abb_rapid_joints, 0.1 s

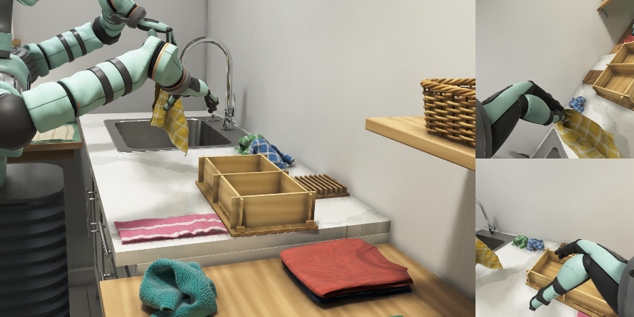R joints 10 92 18 107 137 -67 52, 455 -336 240, 0 71 -71, 100 0 0, 81, tips 13 -10 103, 18 89 104, 3 90 105. L joints 112 42 -55 107 104 -114 109, 471 -26 327, 25 -6 -97, -93 26 -26, 0, tips 12 -32 105, 18 -44 106, 4 -43 106. Torso joints 240. Base. Camera 165 -1451 443, 33 90 -27, 94 -34 3
T_ROB_R: MoveAbsJ [9.5,91.7,18.4,107.1,137.2,-66.6,52.5], vmax, fine, tool0;
T_ROB_R: g_MoveTo 80.6;
T_ROB_R: Set_thumb [12.7,-10.4,103.3];
T_ROB_R: Set_index [17.8,89.0,104.3];
T_ROB_R: Set_middle [3.4,89.7,105.3];
T_ROB_L: MoveAbsJ [112.4,42.3,-55.4,107.2,103.5,-113.9,109.5], vmax, fine, tool0;
T_ROB_L: g_MoveTo 0.0;
T_ROB_L: Set_thumb [12.3,-32.3,105.4];
T_ROB_L: Set_index [17.7,-44.3,106.1];
T_ROB_L: Set_middle [3.7,-43.3,105.8];
Set_torso [239.7];
Set_base [0.0,0.0,0.0];

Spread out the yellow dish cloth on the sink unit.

T_ROB_R: Set_thumb [12.6,-10.3,103.3];
T_ROB_R: Set_middle [3.4,89.6,105.3];
T_ROB_L: Set_thumb [14.0,-46.1,100.8];
T_ROB_L: Set_index [16.8,-35.8,103.1];
T_ROB_L: Set_middle [3.9,-39.3,103.8];
Set_base [0.0,0.2,0.0];
